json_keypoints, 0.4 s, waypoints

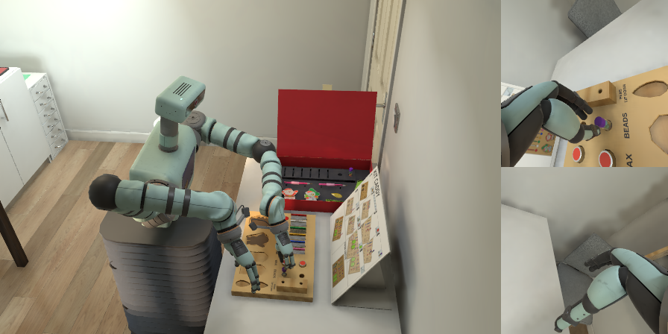R 400 -473 299, 0 0 -100, 64 -77 0, 81, tips 13 -10 103, 18 89 104, 3 90 105. L 483 -221 77, 0 0 -100, -60 80 0, 19, tips 12 -22 105, 17 -54 106, 3 -54 106. Base. Camera 562 -1288 1266, -13 80 -59, 99 14 -4
{"right": {"points": [400.2, -473.1, 418.7, 368.0, -434.5, 298.7, 432.1, -512.0, 298.7], "thumb": [12.6, -10.3, 103.3], "index": [17.8, 89.0, 104.3], "middle": [3.4, 89.6, 105.3]}, "left": {"points": [483.0, -221.4, 197.3, 471.2, -205.6, 77.3, 494.7, -237.2, 77.3], "thumb": [12.1, -22.1, 104.8], "index": [17.1, -54.2, 106.0], "middle": [3.5, -53.9, 105.8]}, "base": [0.0, 0.0, 0.000]}

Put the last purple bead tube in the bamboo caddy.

{"right": {"points": [400.4, -472.5, 419.1, 368.3, -433.9, 299.1, 432.4, -511.4, 299.1]}, "left": {"points": [534.4, -75.3, 230.2, 520.7, -64.2, 109.0, 559.0, -95.4, 111.9], "thumb": [13.1, -18.1, 103.8], "index": [17.6, -59.9, 105.4], "middle": [3.5, -60.2, 104.9]}, "base": [0.0, 0.1, 0.000]}
